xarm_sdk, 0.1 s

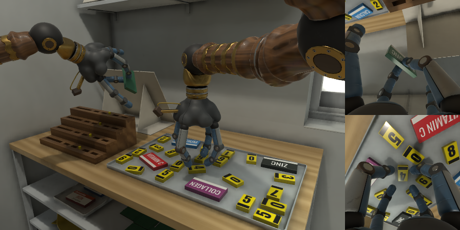R 611 -233 54, 1 0 -100, 93 -36 0, 58, tips 0 -39 179, 38 0 179, 0 39 179, -38 0 179. L 740 63 264, 81 -34 -47, 5 85 -53, 7, tips 0 13 179, 116 0 177, 0 -14 179, -118 0 176. Base. Camera -33 -386 377, 91 32 -28, 32 -95 -2
right.set_servo_cartesian([611.1, -233.4, 53.6, 179.8, -0.2, 69.1])
right.set_gripper_position(251)
right.move_thumb(0.0, -38.7, 178.8)
right.move_index(38.3, 0.0, 178.9)
right.move_middle(0.0, 38.6, 178.6)
right.move_ring(-38.4, 0.1, 179.0)
left.set_servo_cartesian([740.3, 63.4, 264.1, -131.6, 44.9, -145.1])
left.set_gripper_position(32)
left.move_thumb(0.0, 13.3, 178.6)
left.move_index(115.9, 0.0, 176.7)
left.move_middle(-0.2, -13.6, 179.3)
left.move_ring(-118.3, 0.0, 176.5)
base.move(0.0, 0.0, 0.0)

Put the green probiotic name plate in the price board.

right.set_servo_cartesian([611.4, -233.2, 53.8, 179.7, -0.2, 69.1])
right.set_gripper_position(252)
right.move_thumb(0.0, -39.0, 178.9)
right.move_index(39.1, 0.0, 179.5)
right.move_middle(0.0, 38.5, 179.4)
right.move_ring(-38.7, 0.1, 179.2)
left.set_servo_cartesian([721.2, 111.1, 259.9, -133.6, 35.0, -141.4])
left.set_gripper_position(0)
left.move_thumb(0.0, 6.8, 174.9)
left.move_index(115.7, 0.0, 176.8)
left.move_middle(-0.6, -3.8, 174.2)
left.move_ring(-118.1, 0.0, 176.6)
base.move(0.0, -0.1, 0.0)
